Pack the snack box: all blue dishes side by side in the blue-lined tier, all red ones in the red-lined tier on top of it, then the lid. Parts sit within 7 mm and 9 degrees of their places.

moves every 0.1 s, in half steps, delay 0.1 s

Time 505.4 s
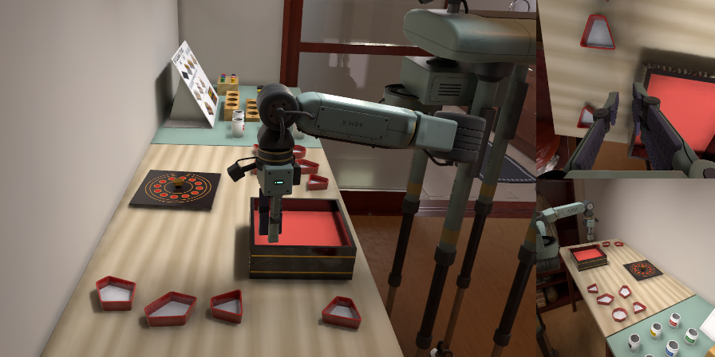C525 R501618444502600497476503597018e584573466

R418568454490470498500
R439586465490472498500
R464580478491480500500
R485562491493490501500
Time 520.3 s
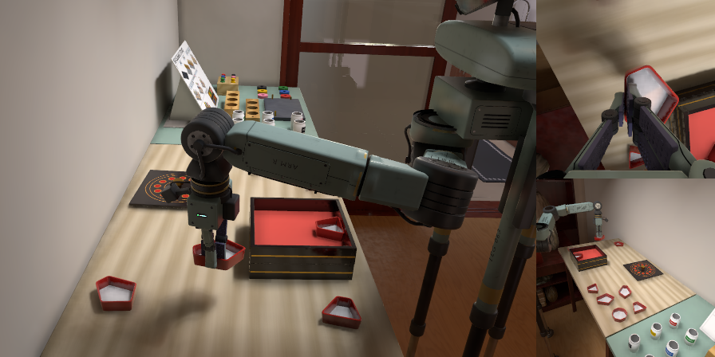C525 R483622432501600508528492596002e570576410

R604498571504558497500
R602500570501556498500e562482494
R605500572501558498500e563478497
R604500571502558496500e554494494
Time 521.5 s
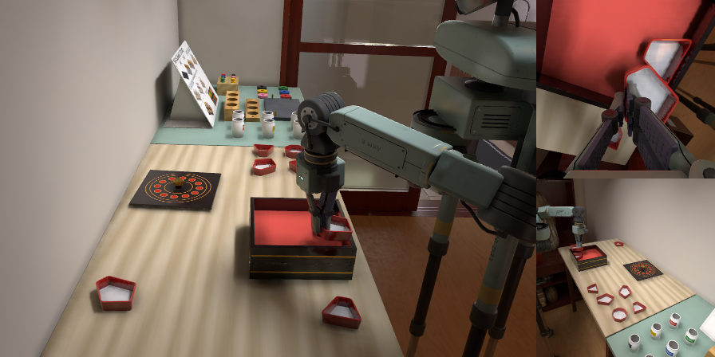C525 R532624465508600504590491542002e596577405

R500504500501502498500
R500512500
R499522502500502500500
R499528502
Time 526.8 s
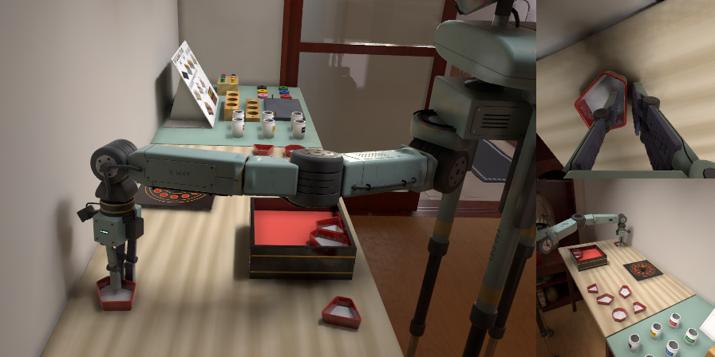C525 R432646444497600491532510594018e524586442

hold
R500500500500500500482
hold
hold
hold
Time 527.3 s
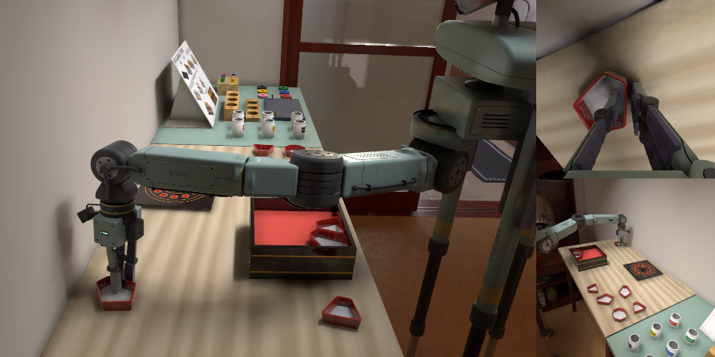C525 R432646443496600491532510594010e524586442

hold
hold
hold
hold
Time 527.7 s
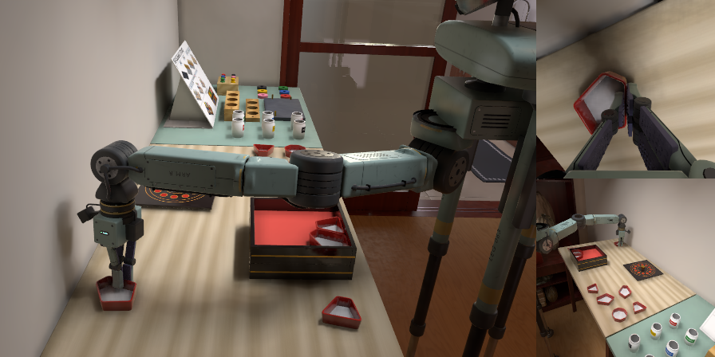C525 R432646444497600491532510594002e524586442

hold
hold
R502480501
R505458503500498500500
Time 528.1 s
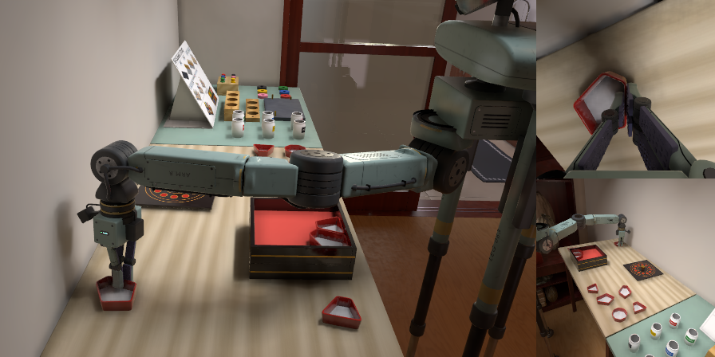C525 R432645444497600491532510594002e525586442

R518430513500492500500
R536416526498482499500
R559420543500470500500
R579438557501458498500
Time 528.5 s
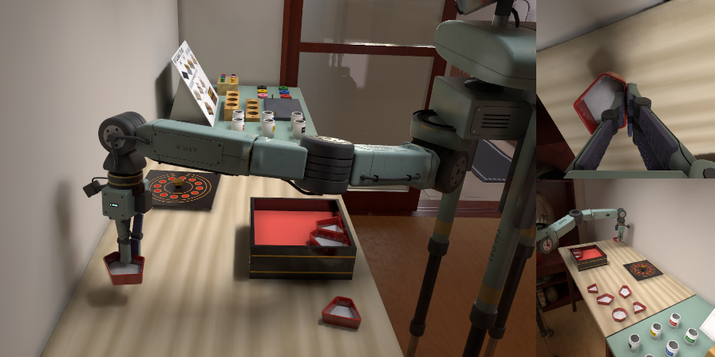C525 R438631448497599490523511597002e528579440

R592456563501450498500
R597470566501448498500
R603480568501448498500
R605488567502446496500
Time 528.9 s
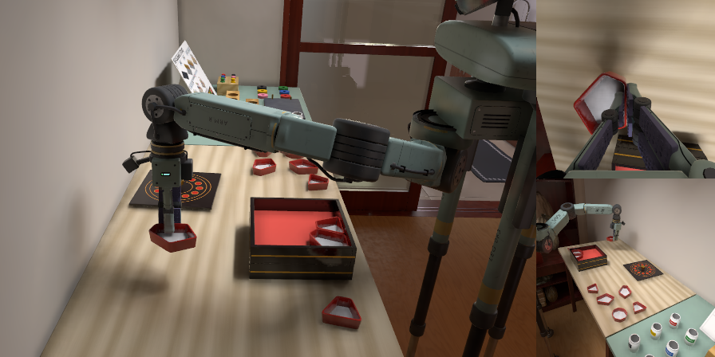C525 R461622463500599489483511598002e542566430

R606494566504446497500e540492470
R605496563503448499500e540498470
R607498559501448498500e538496476
R609498560502446496500e533502478
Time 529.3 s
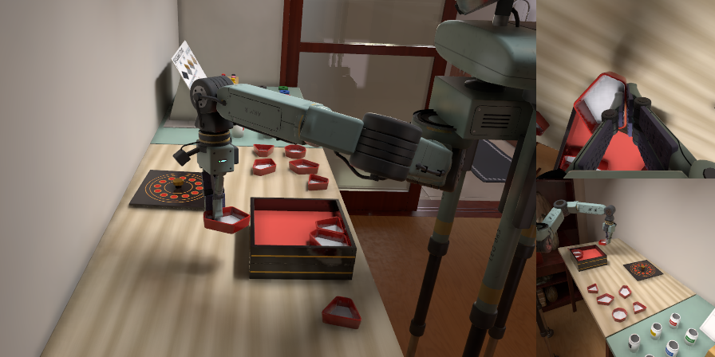C525 R480621474503600491451510586002e549564425

R610500558502446496500e532500480
R609502556501448498500e525510481
R610500556501448498500e526504483
R610500554502450496500e522504486
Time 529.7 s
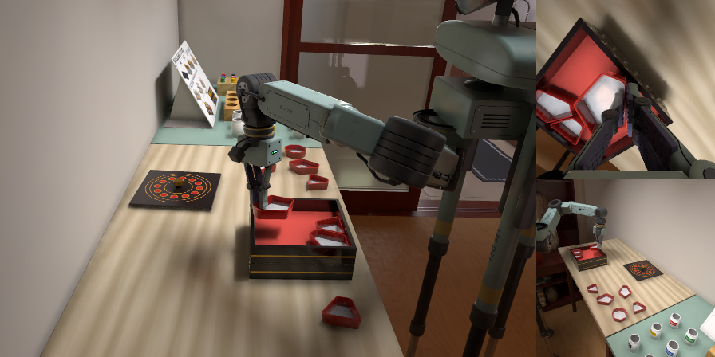C525 R507621488506600493419509557002e558564420

R606502552502456496500e517508488
R599506549501468498500e512502493
R576510536501480498500
R547512522
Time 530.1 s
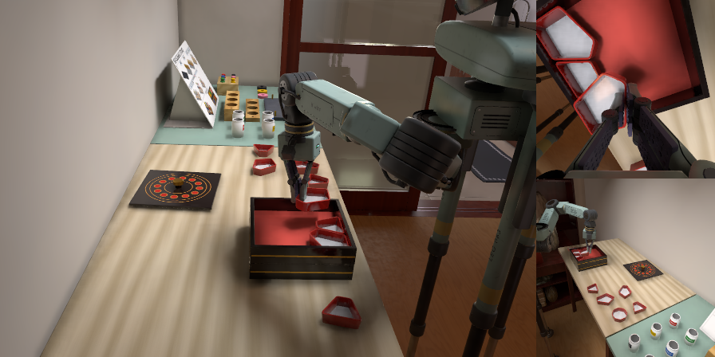C525 R527622497508600495407509536002e561563418

R524510511
R507504503501498498500
hold
R500500500
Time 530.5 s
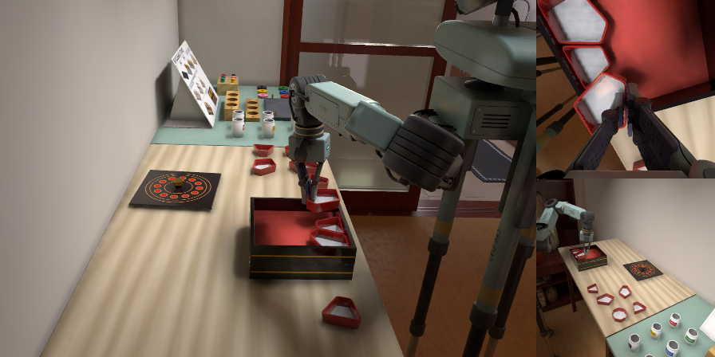C525 R530624499509600496407510534002e561563418

hold
R501504503500502500500
R501510503
R502522501
R500530500
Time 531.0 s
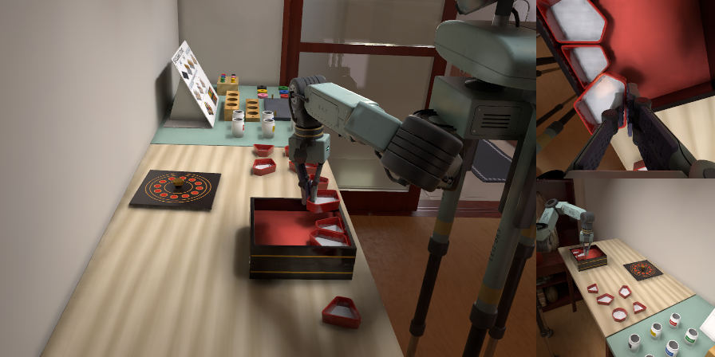C525 R530625499509600496407510535002e561564418

R499532502
R500530500
R500526500
R500522500
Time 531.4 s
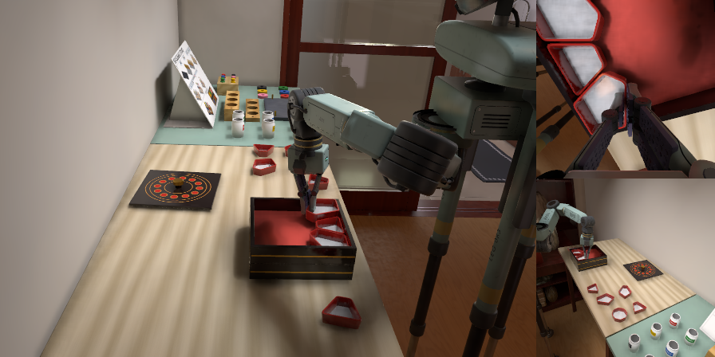C525 R530632499509599496407510535002e559566418

R500512500
hold
hold
R500502500500500500512
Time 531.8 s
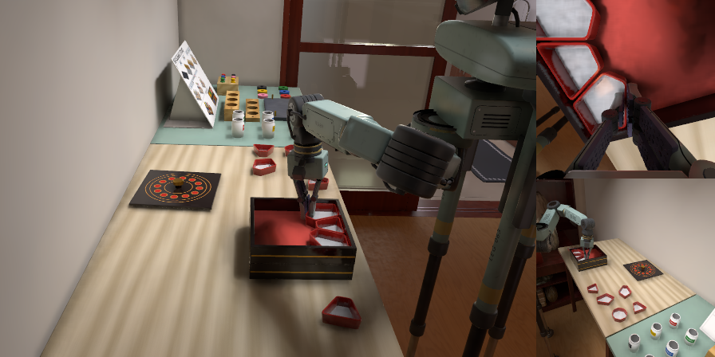C525 R530634499509600496407510535002e559567418

hold
hold
hold
hold
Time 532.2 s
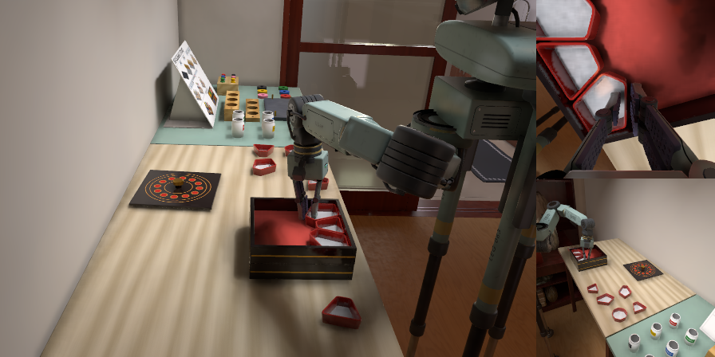C525 R530635499509599496407510535018e559567418

hold
R500488500
R500472500
R499446502e507486503
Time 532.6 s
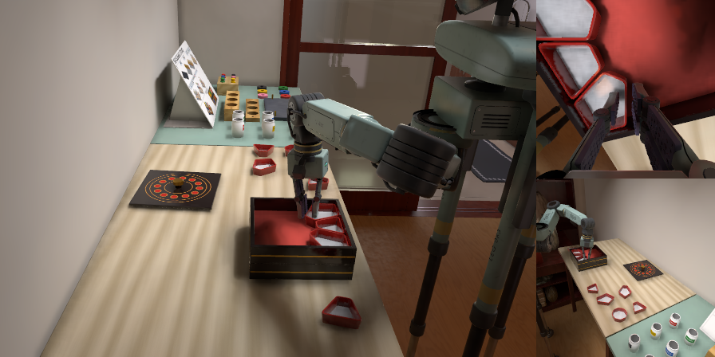C525 R530632499509600496407510535018e560565418

R498418504e508476506
R491418529500502500500e478474523
R477444569e424488548
R468476600500504500503e396488575
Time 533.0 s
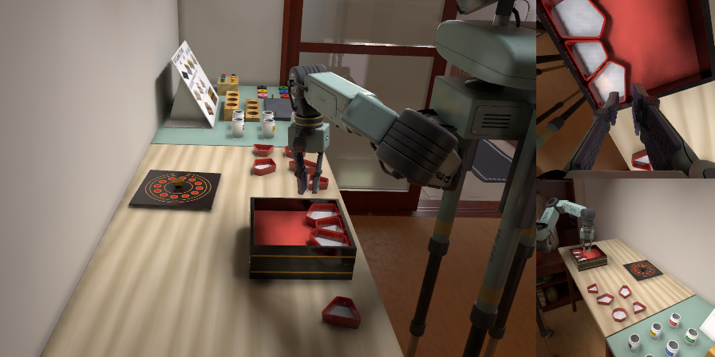C525 R528617506509600496407509536018e554562423

R464490614500508500500e396482590
R467496613501510503500e397506593
R469500613503510504500e406514597
R471504617503510504500e423502603
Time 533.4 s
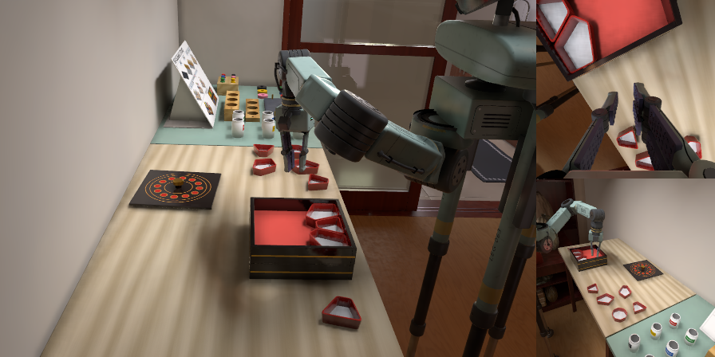C525 R521615530508600496410509542021e532561444

R476502617503510504500e440492604
R480500617503510504500e449492609
R485500617503512504500e445518611
R489500617503512504500e452528612
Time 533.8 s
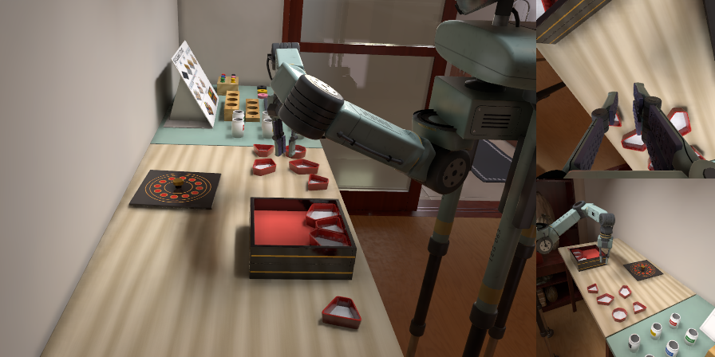C525 R517615552506600496412507548021e522560462

R497502620503510504500e466518614
R503502621502510505500e481504615
R508504619505510504500e489502612
R514506620505512504500e497504609
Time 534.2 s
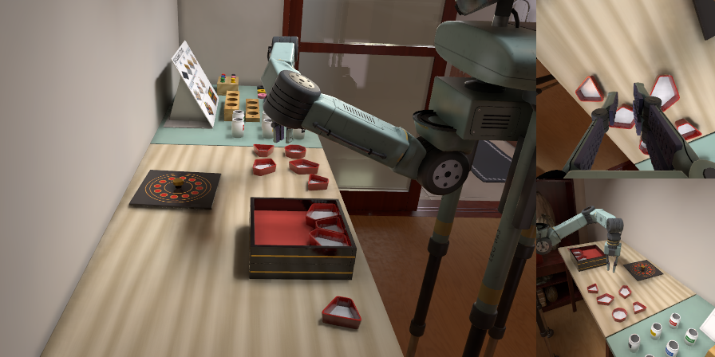C525 R517615578504600496417505555021e515564487

R520510618503512504500e505508611
R526516614503510504500e511514609
R530522616503510504500
R530530609505510504500
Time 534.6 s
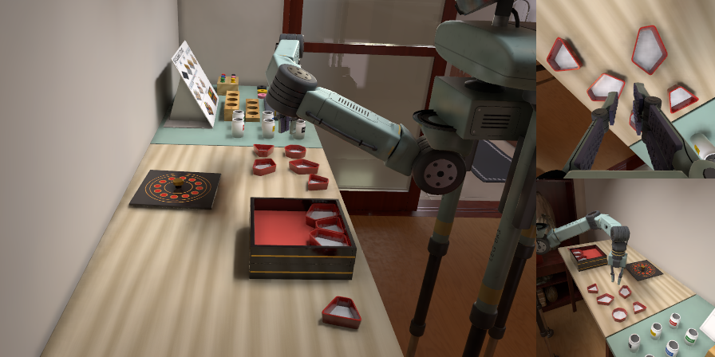C525 R523619606502600498422503562021e517566517

R534540607505512504500
R532556592504510502500
R528574577504508502500
R516574550
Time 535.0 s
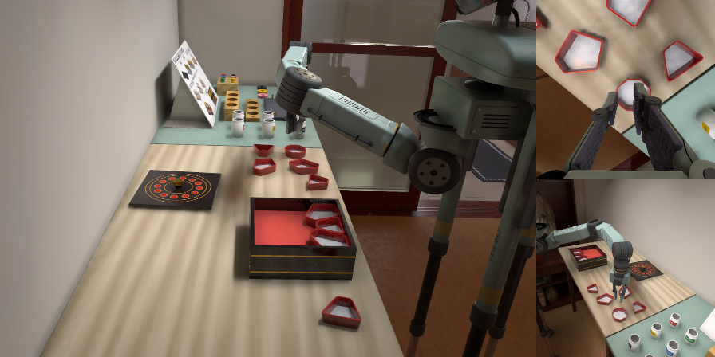C525 R529628624501600499426502567021e521571533

R508558526
R502538510
R499518502
hold
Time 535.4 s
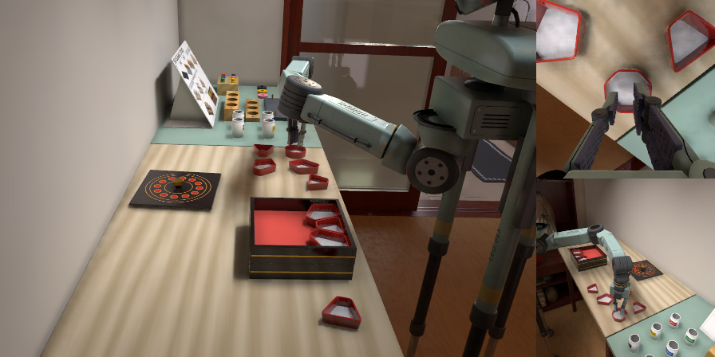C525 R531639629500600500427500568021e523577539

hold
hold
R501508498500502500500
R501516498
R500524500
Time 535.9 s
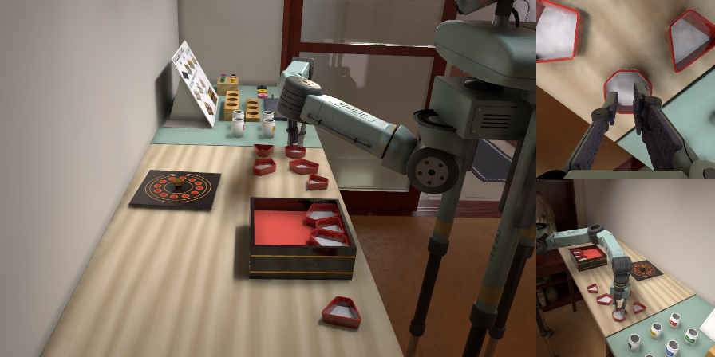C525 R531640629500600500427500569021e522578539

R500524500
R500522500
R498518499500500500524
R500512500
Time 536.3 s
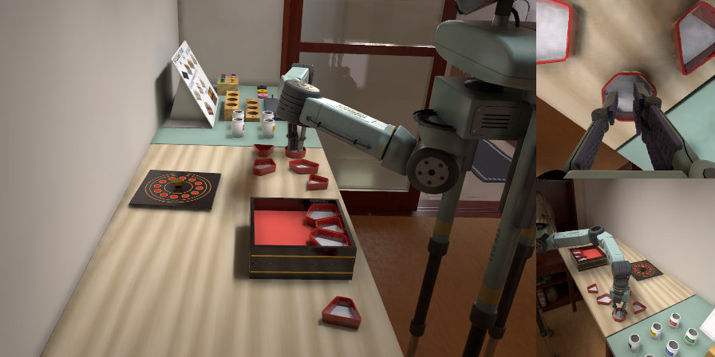C525 R531645629500600500427500569021e522580539

hold
hold
hold
hold
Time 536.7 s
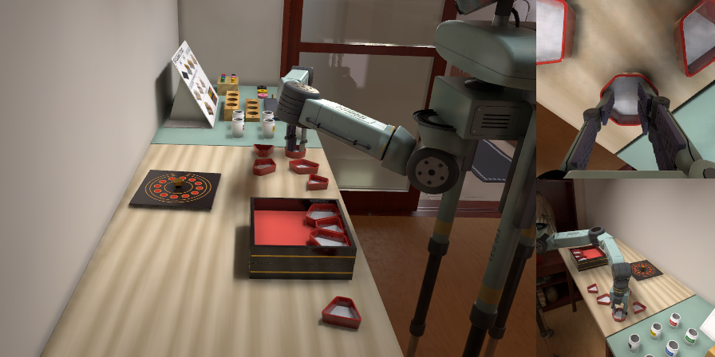C525 R531646629500600500427500569037e522581539

hold
hold
R498480499
R498458495
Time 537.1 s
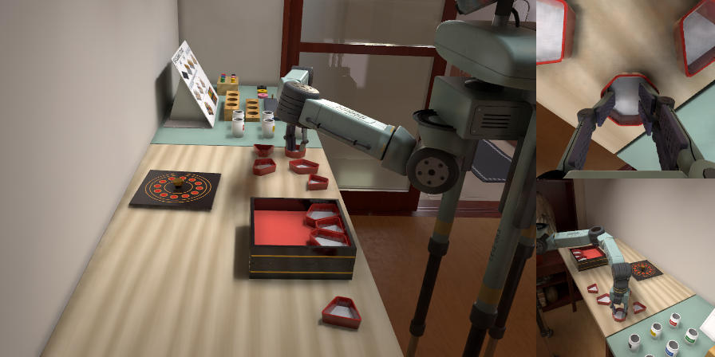C525 R531646629500600500427500569041e522580539

R496434476
R492422452
R487426425
R483438406500500500500
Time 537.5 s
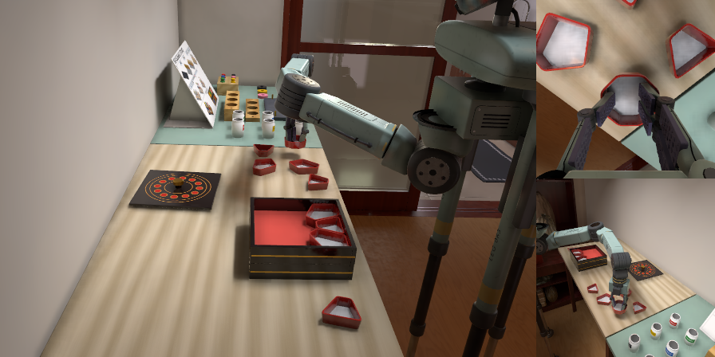C525 R530634624500600500427500569041e521574534

R481456394e472476396
R481468385
R482480383
R483486381
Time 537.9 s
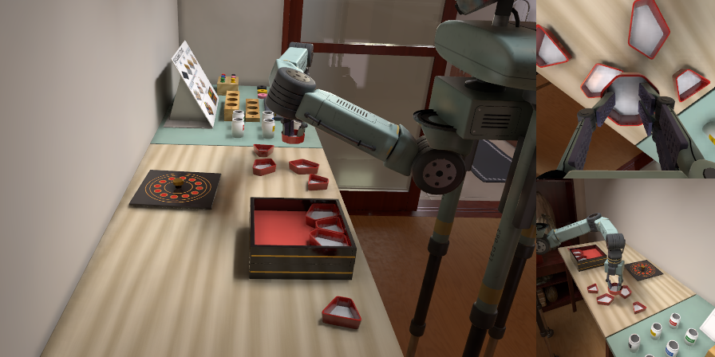C525 R526623602499600501427499569041e515567512

R486490380
R487494381
R488498379e510506381
R491500379e516514382
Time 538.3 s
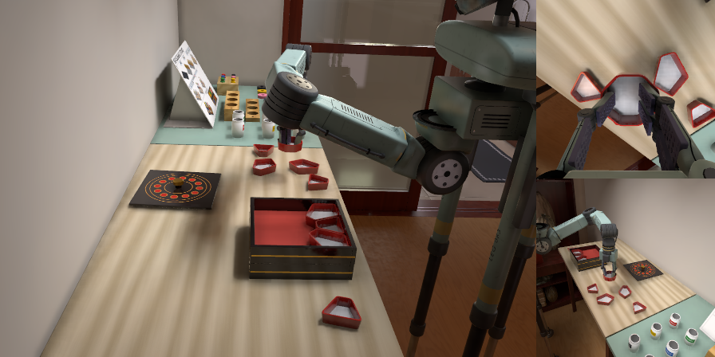C525 R523621577499600501427499568041e514565486

R494500382498500499500
R495500383
R498500382
R500502378e552526385
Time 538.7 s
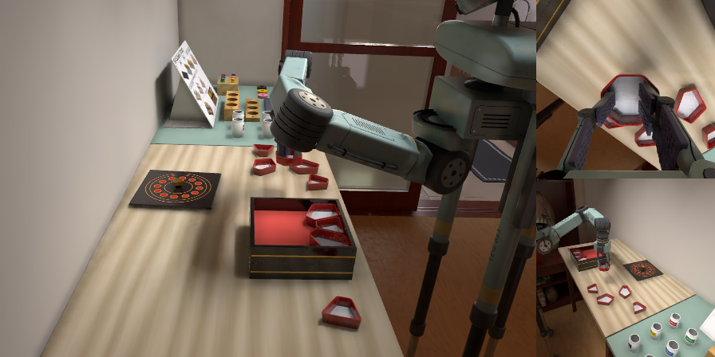C525 R521620548499600501427499568041e522568454

R503502377e559534389
R504500378e569536391
R506500379
R507500382e596516404
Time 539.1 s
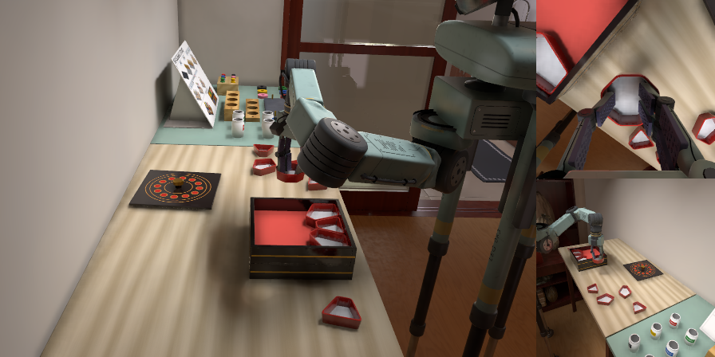C525 R521621522499600501427499568041e537575431

R509500378e613504410
R512500382e623496421
R512502386e624498435
R511504397e611510448
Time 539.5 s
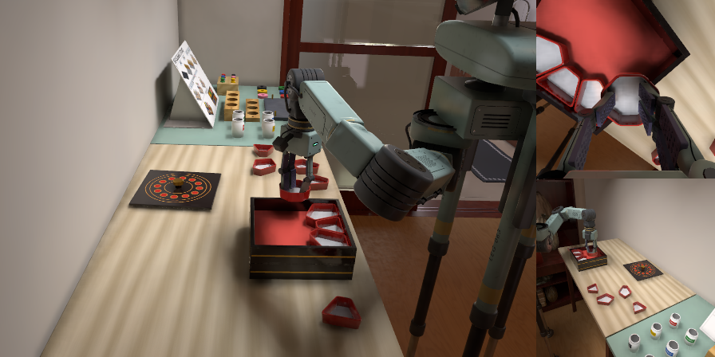C525 R523621496499600501427499568041e562576413

R508510422e587506466
R503514451500500500500e562488485
R502510477e532484497
R501504494
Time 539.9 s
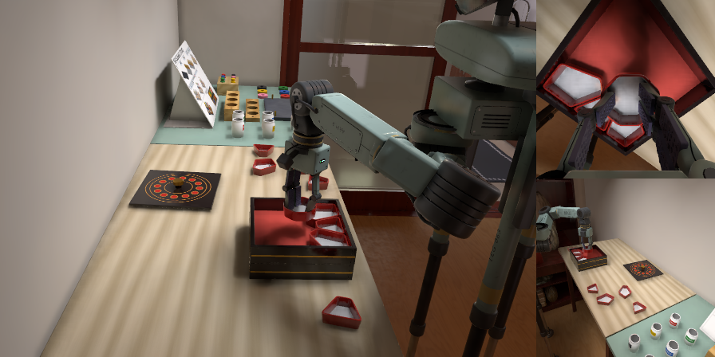C525 R524623482500600501427499568041e577576408

hold
hold
hold
R500504500500502500500
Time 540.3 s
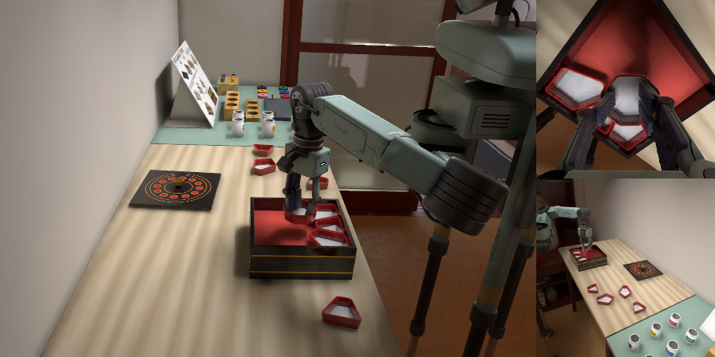C525 R524623482499600501427499568041e577576408

R500512500
R502522501
R503528499
R501532498
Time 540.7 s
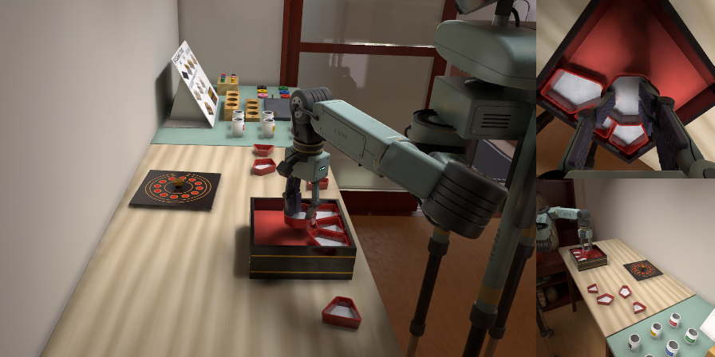C525 R525627482500600501428499569041e577578408

R498532499
R499526502
R502520501
R502510501
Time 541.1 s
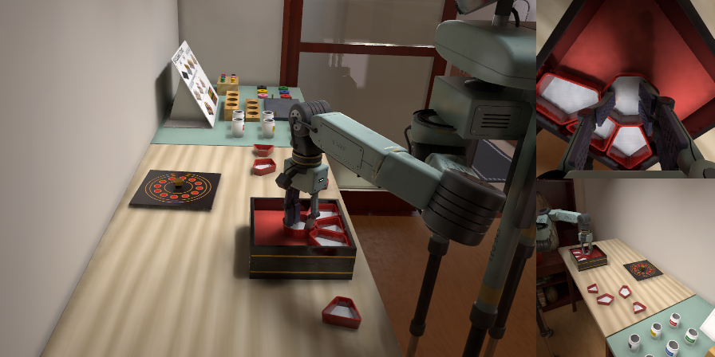C525 R524633482500600501428499569041e576580407

hold
hold
R500500500500500500490
R500500500500500500490
R500500500500500500490
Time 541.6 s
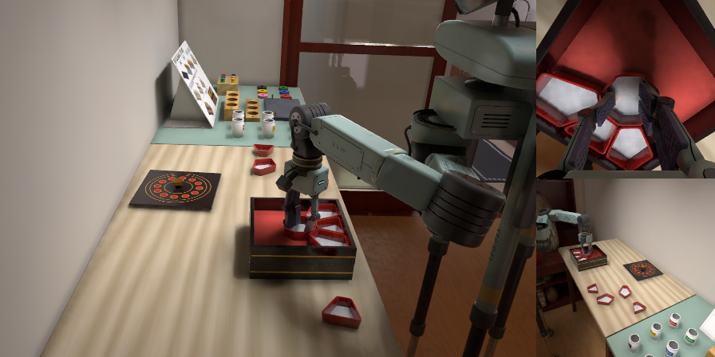C525 R525634482500600501428499569041e576580407

R498500499500500500481
hold
R500500500
hold
